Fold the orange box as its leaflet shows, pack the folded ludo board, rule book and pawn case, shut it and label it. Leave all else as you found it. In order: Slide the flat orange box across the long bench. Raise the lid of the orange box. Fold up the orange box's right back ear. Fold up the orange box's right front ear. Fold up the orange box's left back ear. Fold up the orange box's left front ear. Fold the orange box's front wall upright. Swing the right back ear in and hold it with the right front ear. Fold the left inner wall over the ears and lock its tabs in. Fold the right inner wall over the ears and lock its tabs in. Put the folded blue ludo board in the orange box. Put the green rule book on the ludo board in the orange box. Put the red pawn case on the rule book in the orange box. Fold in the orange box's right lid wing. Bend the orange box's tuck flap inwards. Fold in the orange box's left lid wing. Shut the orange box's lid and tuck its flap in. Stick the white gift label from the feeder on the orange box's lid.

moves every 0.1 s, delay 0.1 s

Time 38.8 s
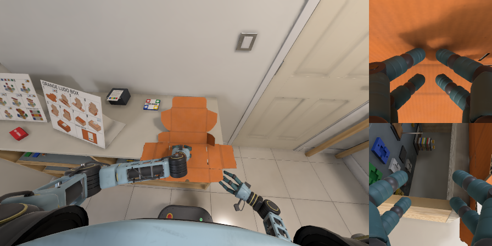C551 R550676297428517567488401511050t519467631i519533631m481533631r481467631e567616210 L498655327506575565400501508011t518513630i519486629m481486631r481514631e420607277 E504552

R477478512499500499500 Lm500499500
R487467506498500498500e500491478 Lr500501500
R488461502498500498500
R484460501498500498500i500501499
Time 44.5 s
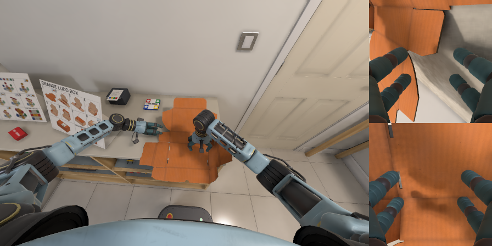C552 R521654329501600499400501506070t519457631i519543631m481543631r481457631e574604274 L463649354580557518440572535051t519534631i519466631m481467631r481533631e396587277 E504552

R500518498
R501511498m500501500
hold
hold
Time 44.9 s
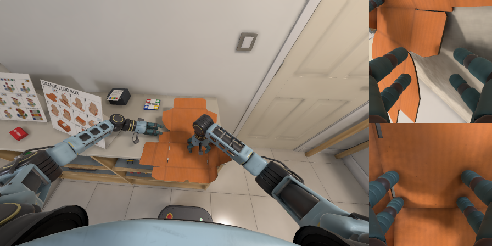C551 R521658331500600500400500506070t519456631i519542631m481542631r481457631e573604275 L463649355580557518441572535051t519534631i519466631m481467631r481533631e397588279 E504552

Rt500501500m500502500
hold
hold
Rt500501501i500501501m500503501
hold
L502499501
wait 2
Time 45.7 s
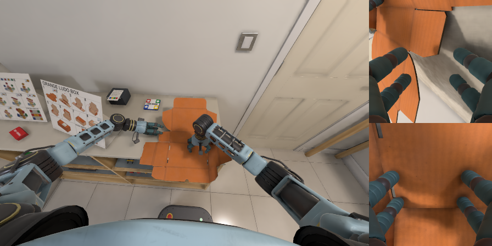C551 R521658331500600500400500506070t519457631i519543631m481542631r481457631e573604275 L463649355580557518441572535051t519534631i519466631m481467631r481533631e397588279 E504552

Ri500502500m500503500 L501500500
Rm500504500
hold
Rr500500501 L503500500500501499500
L511499499500506497500
L520498496501511494500
Ri500502501 L522491489501511493500e507503506
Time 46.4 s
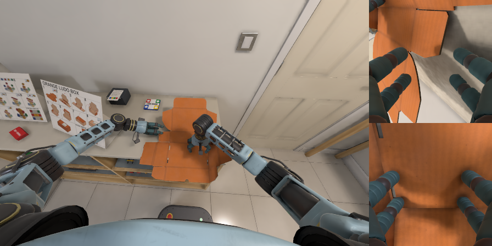C551 R521658331500600500400500506070t519457631i519543631m481542631r481457631e573604275 L465649355582555515443574537051t519534631i519466631m481467631r481533631e400589280 E504552

Rm500504500 L519485482501508494500
L516478478501503496500
Rm500504500 L517475477501498498500
L523476479501495497500t500499500
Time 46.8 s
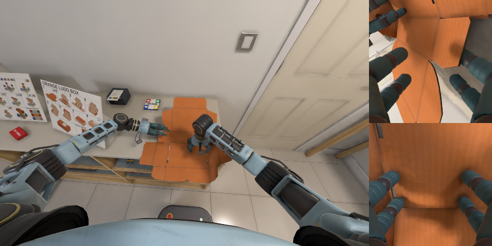C551 R521657331500600500400500506070t519457631i519543631m481544631r481457631e573604275 L471643349586550509451576543052t519534631i519466631m481467631r481533631e396587278 E504552

Rt500501500m500501500 L530480483503494495500t500498500
Rm500498500 L537488488507496493500
L538494493509497493500t500497500
L528498496508499495500
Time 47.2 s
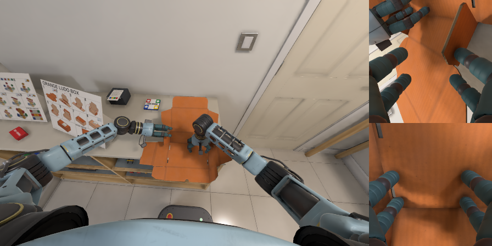C551 R521657331500600500400500506070t519457631i519543631m481545631r481457631e573604276 L481637344588545517453577544052t519534631i519466631m481467631r481533631e394588274 E504552

Rm500498500
Rr500501500
Rr500500499
hold
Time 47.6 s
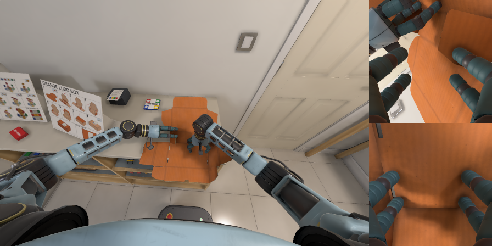C551 R521658331500600500400500506070t519457631i519543631m481544631r481457631e573604275 L486636343589541520455576548049t519532631i519466631m481467631r481533631e395590274 E504552

Ri500503501
Rr500500501
hold
L502501500t499500501
hold
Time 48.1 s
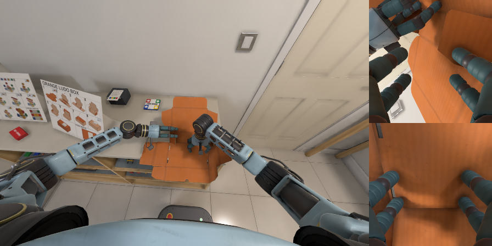C551 R521658331500600500400500506070t519457631i519543631m481544631r481457631e573604275 L486636343589541520455576548049t518532631i519466631m481467631r481533631e395590274 E504552

hold
Rt500502501
Lt501500500
hold
Rt500502500 Lt501501499
L493500499496499499500e495494499
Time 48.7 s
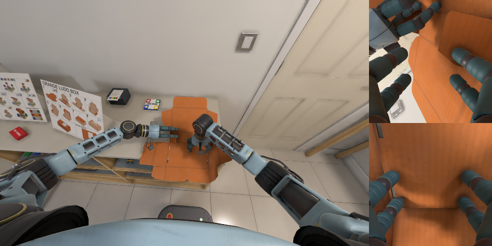C551 R521657331500600500400500506070t519457631i519543631m481543631r481457631e573604276 L487637343589541520455576548049t519532632i519466631m481467631r481533631e395590274 E504552

Ri500503501 L478499496489497497500
L465498496484493495500
L461499497483490494500
L463501495485487493500
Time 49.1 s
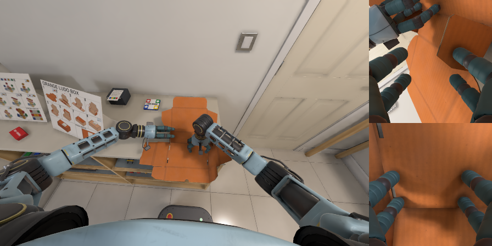C551 R521658331500600500400500506070t519457631i519543631m481543631r481457631e573604275 L479636342590540519456582535050t519533631i519466631m481467631r481533631e390587270 E504552

L465504488486485492500
L467508475488485492500
L470511461490486492500e481493453
L472513450491487492500e485495445
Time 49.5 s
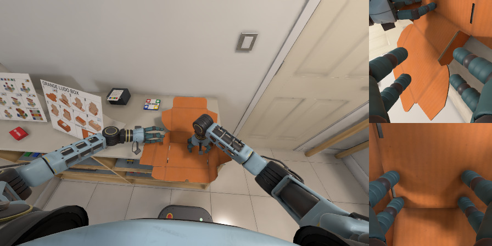C551 R521658331500600500400500506070t519457631i519543631m481543631r481457631e573604275 L466638337589536528459590514050t519533631i519466631m481467631r481533631e384584259 E504552

Rt500501500 L473514445492488492500e489497440
L473515444493488493500e495498437
L474515444493488493500e502500433
L474517444494488493500e512505429
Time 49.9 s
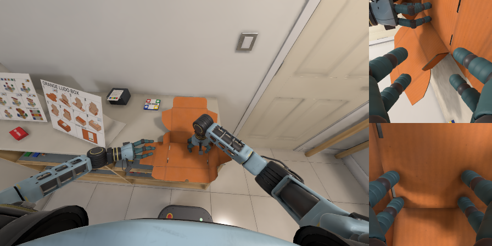C551 R521657331500600500400500506070t519457631i519543631m481543631r481457631e573604276 L456642319587531538467594499050t519533631i519466631m481467631r481533631e381582238 E504552

L474520445494488492500e523510427
L477530453495488493500e536521434
L484543466498489493500e547536451
L493555480500491493500e550546475
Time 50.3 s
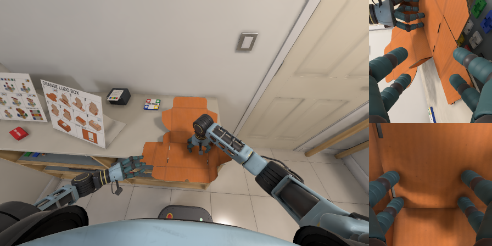C551 R521658331500600500400500506070t519457631i519543631m481543631r481457631e573604276 L447650302583527548476596489050t519533631i519466631m481467631r481533631e391589216 E504552

Ri500504500 L500562490502493494500
L508559497502494495500e548546509
L516551502502495496500e544540515
L527537508e536530516
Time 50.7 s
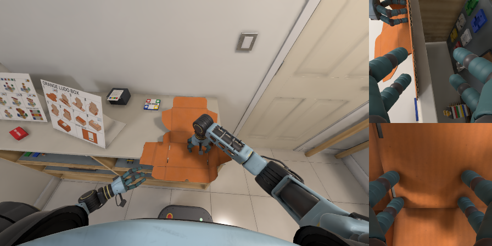C551 R521658331500600500400500506070t519457631i519543631m481543631r481457631e573604276 L447670298580519556485598490050t519533631i519466631m481467631r481533631e408605216 E504552

Rt499501501 L535521514500498499500e525519513
L539506517e516511508
L538496517
L530485514
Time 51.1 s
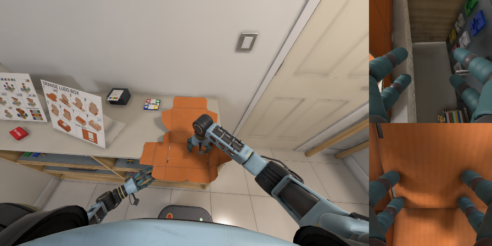C551 R521658331500600500400500506070t518457631i519543631m481543631r481457631e573604276 L458677302579516559487599490050t519533631i519466631m481467631r481533631e415611220 E504552

L518472508499500502500
Rr500499500 L512463503499500502500
Rt500501500 L513459500498500503500
L521463499m500498500e483484486
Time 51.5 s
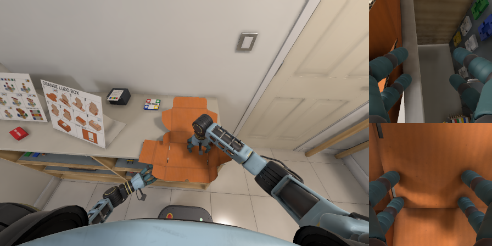C551 R521658331501600500400501506070t518457631i519543631m481543631r481457631e573604276 L465667305579519558485598489050t519533631i519467631m481469631r481533631e412607215 E504552

Ri500504501m500499501 L530470499i500499501
L537481498m500496500
Ri500504501 L543492498i500496501m500494501
Rm500500501 L537499498m500492501
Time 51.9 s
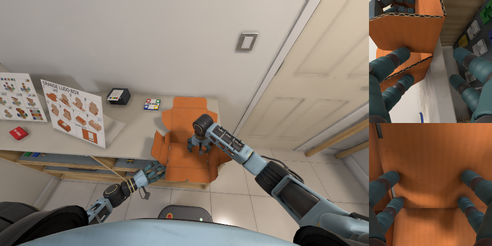C551 R521658331500600500400500506070t518457631i519543631m481543631r481457631e574604276 L473658304579521558484598488048t519533631i519469631m481472630r481533631e410604213 E504552

L524501499i500498500m500492501
L505501500500501501500m500493501
L485500501i500499500e488495503
L470503499499503502500e481491504
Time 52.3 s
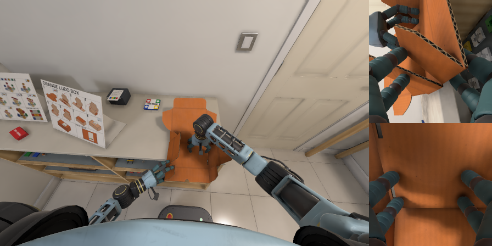C551 R521658331500600500400500506070t518457631i519543631m481543631r481457631e573604276 L480657304579520559484598488051t519533631i519466631m481464631r481533631e412605212 E504552

L463508496498506503500
L463513488497509504500i500501500m500502500
L466515479497511505500m500503500
Rm500499500 L475512478498510504500i500502500m500504500
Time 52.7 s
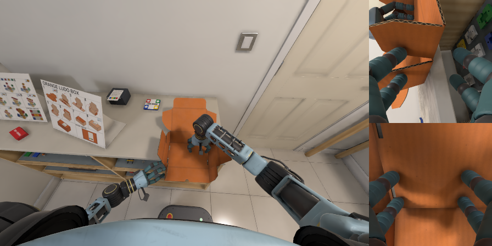C551 R521658331500600500400500506070t518457631i519543631m481543632r481457631e573604276 L469660301582524552480597487051t519533631i519465631m481463631r481533631e404601214 E504552

L485508485
hold
hold
Rt500501501
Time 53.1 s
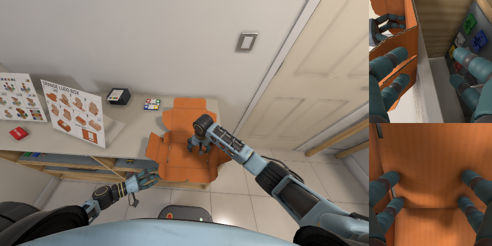C551 R521658331500600500400500506070t518457631i519543631m481543631r481457631e573604276 L463663296585527546476596488050t519533631i519467631m481466632r481533631e402599214 E504552

hold
Ri500504500
hold
Rm500500499 L501500502
Ri500505500
hold
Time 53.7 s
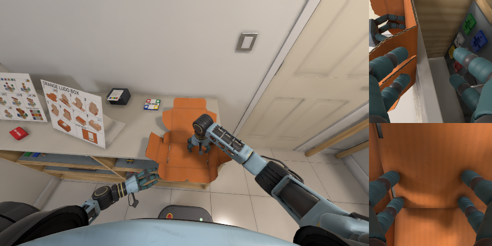C551 R521658331500600500400500506070t518457631i519543631m481543631r481457631e573604276 L463663296585527546476596488050t519533631i519467631m481466632r481533631e402600214 E504552

hold
L500497499500504500500t500506500i500494500m500495500r500507500
Rt501501500m500500501 L499494497500508499500t500518500i500482500m500483500r500518500
L498492495500511498500t500529500i500471500m500472500r500529500
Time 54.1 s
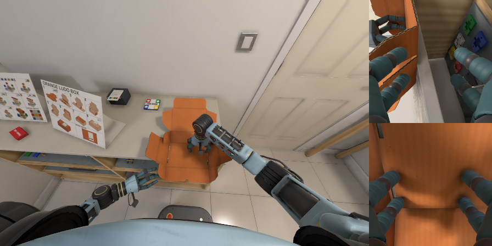C551 R521658331501600500400501506070t518457631i519543631m481543631r481457631e573604276 L463662295587527543476596489063t519540631i519461632m481461632r481539631e401599215 E504552

L498492495500512498500t500524500i500474499m500473499r500526500
Ri500504500 L498491495500513498500i500482499r500518499e486495515
L498491495500513498500t500506500e486495516
L498491495501513498500
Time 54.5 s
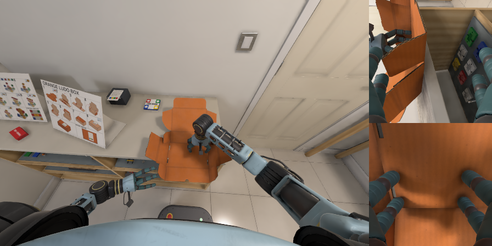C551 R521658331500600500400500505070t519457631i519543631m481543631r481457631e573604276 L462659293592524529477597492112t519565631i519435631m481435631r481565631e397597220 E504552

Rr500498500 L499492494501513498500
L499492495501513498500
L499491495500513498500
Rr500499501 L499491495500512498500
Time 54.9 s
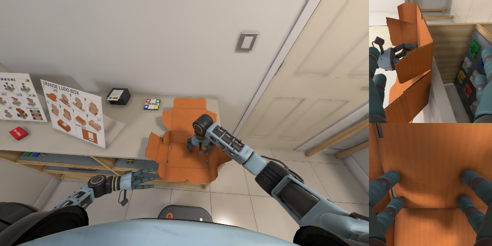C551 R521658331500600500400500505070t519457631i519543631m481543631r481457631e573604276 L462656291596522515479598497112t519566631i519434631m481434631r481566631e394597224 E504552

Ri500504501 L501491495500512498500
Rt500500501 L516494496500510498500
L532497498500507497500
L544498499500505496500e513516509
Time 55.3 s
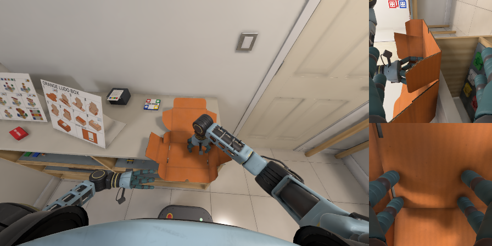C551 R521657331500600500400500505070t519457631i519543631m481542631r481457631e573604276 L464653289598520504480598499112t519566631i519434631m481434631r481566631e393597227 E504552

Rt500501500m500501500r500499500 L548496499500504495500e515516508
L542489499500503496500
L533480500
R501511498500501500500m500501500r500499500 L522470501
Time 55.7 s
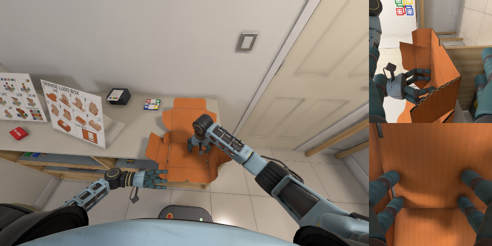C551 R521658331500600500400500505070t519457631i519543631m481543631r481457631e573604276 L480650288599514499486599500112t519566631i519434631m481434631r481566631e398602230 E504552

L516464504500499501500
Ri500504500 L517463509500496506500
Rm500502500 L522465515500493511500r500493503
Rt500501500 L526473518499489518500r500488506e477479522
